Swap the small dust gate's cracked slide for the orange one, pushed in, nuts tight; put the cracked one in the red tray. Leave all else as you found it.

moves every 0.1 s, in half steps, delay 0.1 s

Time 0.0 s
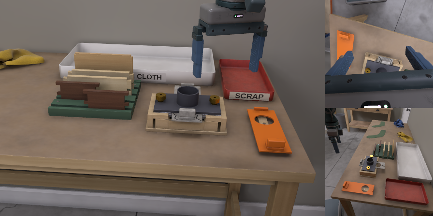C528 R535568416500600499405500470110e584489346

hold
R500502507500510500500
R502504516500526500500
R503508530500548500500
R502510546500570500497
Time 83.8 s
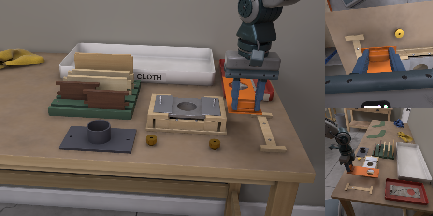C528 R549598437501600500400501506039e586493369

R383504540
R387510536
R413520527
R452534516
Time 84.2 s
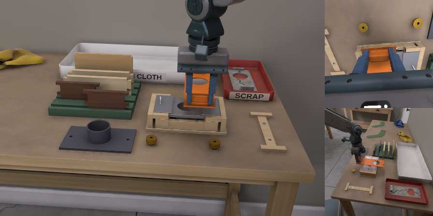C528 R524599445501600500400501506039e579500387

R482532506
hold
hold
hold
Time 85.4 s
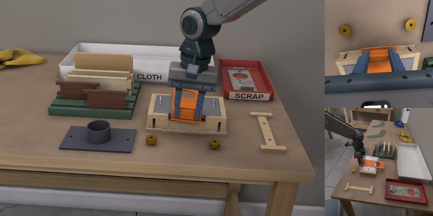C528 R520610446492600500400492505039e578505394

R507502500
R507502500499500496500
R504504499498500491500
R503506500500500490500
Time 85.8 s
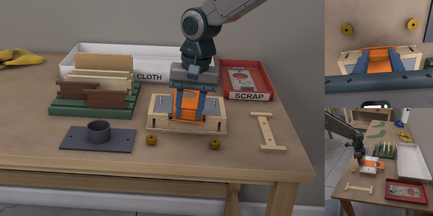C528 R520610446494600500400494505039e578504394

R501506502501500492500
R501504502499500496500
hold
R500502500
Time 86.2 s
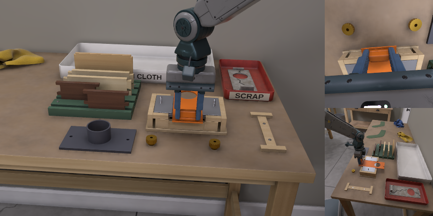C528 R520610446500600500400500504039e575505394

hold
hold
R501504502500500500519
R500504500
hold
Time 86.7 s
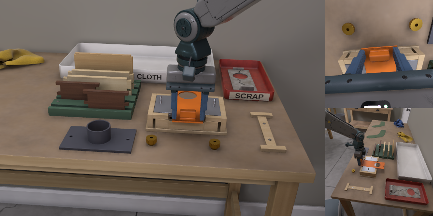C528 R521611446500600500400500504058e575505395

R497498500
R498490501
R500474500
R499450498
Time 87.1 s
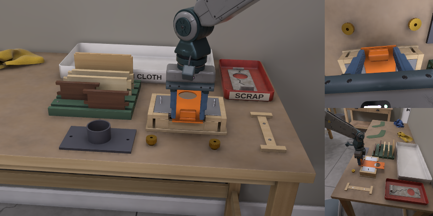C528 R520610446500600500400500504058e575505394

R494424499
R470424497
R431450491
R400478486e457522522
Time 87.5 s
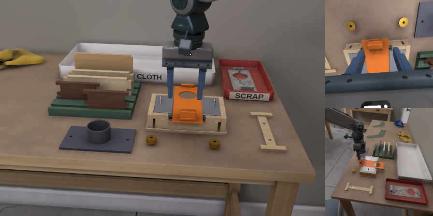C528 R516595445499600500400499505058e575502389

R390494486
R390498486500502500503
R387500484
R387504484500500500504
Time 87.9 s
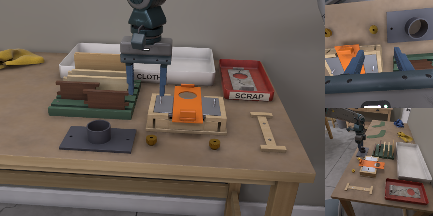C528 R492593442500600500400500505061e564508394

R390510486
R404528488501500502504
R427554489
R458564494501500502507e466540518
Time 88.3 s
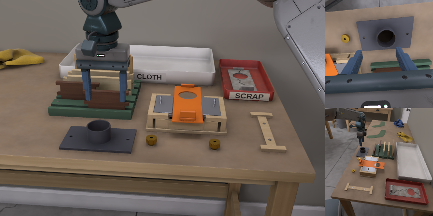C528 R470598439500600500400500505069e547519398

R482554499
R498532501
R503514500
R502502499
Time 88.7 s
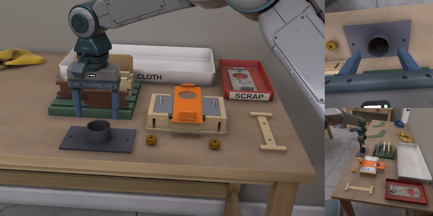C528 R466608439500600500400500505076e542525401

hold
hold
hold
R500516500
R502532499
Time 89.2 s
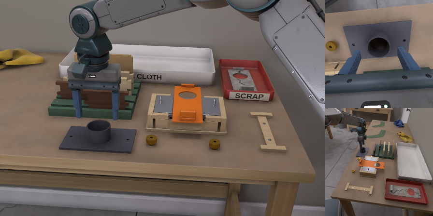C528 R466608439500600500400500505076e542525401

R502542499
R500542500
R500542500
R501536502
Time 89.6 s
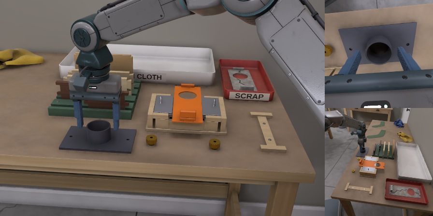C528 R466616439500600500400500505076e541527402

R503520500
R500506500498500501500
hold
hold
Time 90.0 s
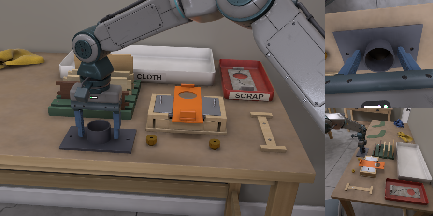C528 R466621439500600500400500505076e540529403

R500500500500500500472
hold
hold
hold
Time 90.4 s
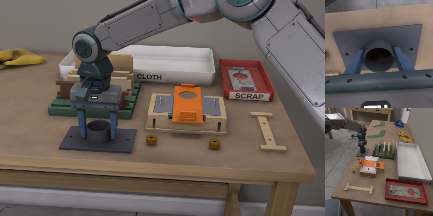C528 R466621439500600500400500505057e540529404

R501496502
R501480502
R500460500502500499500
R502430499
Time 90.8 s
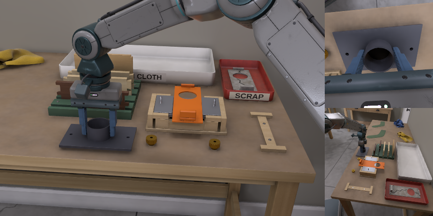C528 R466618439500600500400500505057e540529403

R504408502
R524398512e530466490
R548408524
R579442539
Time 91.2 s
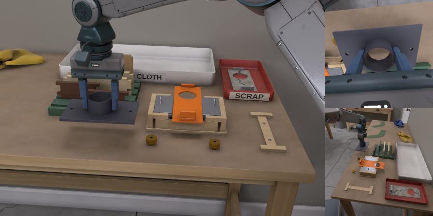C528 R470599440500600500400500505057e544522400

R602478547
R612496554
R613498556
R612500554
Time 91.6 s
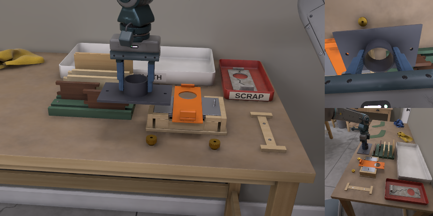C528 R491594451500600500400500505057e558514400

R611500552e563486508
R607504550
R596512546
R564526530
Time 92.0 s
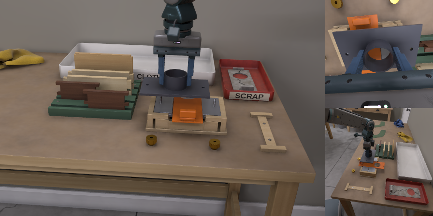C528 R517595463499600500400499505057e574510401

R530534513
R508524504
R500508500
hold
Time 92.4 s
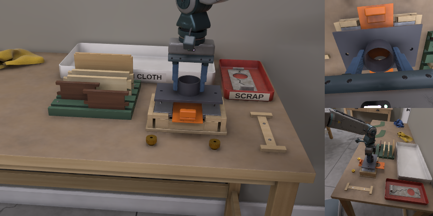C528 R521600465500600500400500505057e575511403

hold
hold
R500502500
R499508498499500498500
R499510498
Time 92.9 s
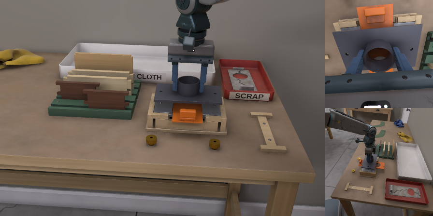C528 R521601465500600500400500505057e575512403

R500508500
R502508499
R502510499
R500510500
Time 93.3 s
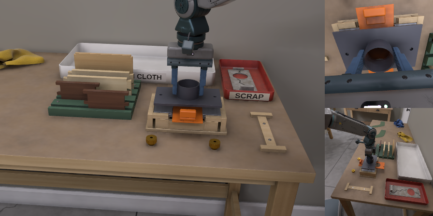C528 R521603465501600500400501505057e575512403

R500510500
R500510500
R500508500
R500508500
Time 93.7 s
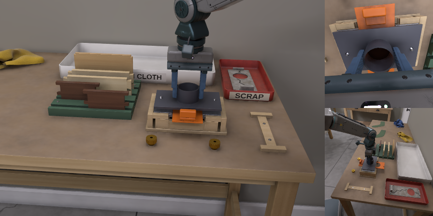C528 R521606465501600500400501505057e574513404

R500508500
R500510500
R499508498
R499504498
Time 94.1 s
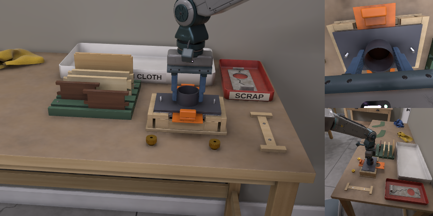C528 R521608465500600500400500505057e574514405

hold
hold
R500502500502500499518
hold
hold
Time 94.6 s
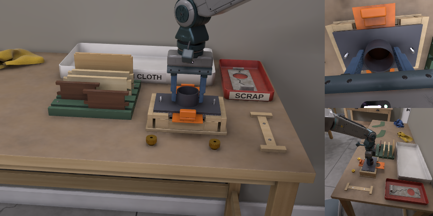C528 R521608465500600500400500505075e574514405

hold
R502490499
R502472499
R500448493
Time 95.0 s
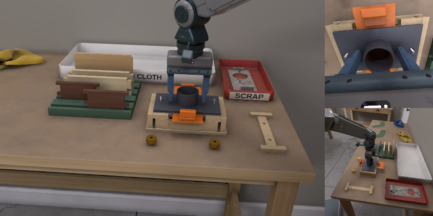C528 R521607465500600500400500505075e574513404

R500426480
R499432451
R497464412e515454439
R496500396
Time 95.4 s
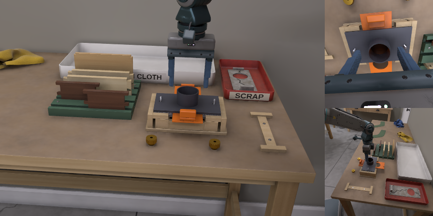C528 R521595459500600500400500505075e576507397

R496524404
R497542435497500500481
R500554473
R500558497498500501460
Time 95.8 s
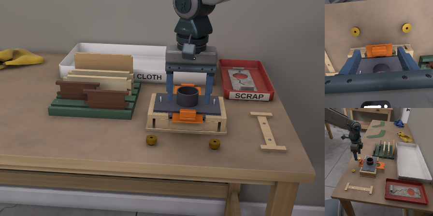C528 R520600440501600500400501505059e576501388

R501552504500500500463
R500534503
hold
R500502500
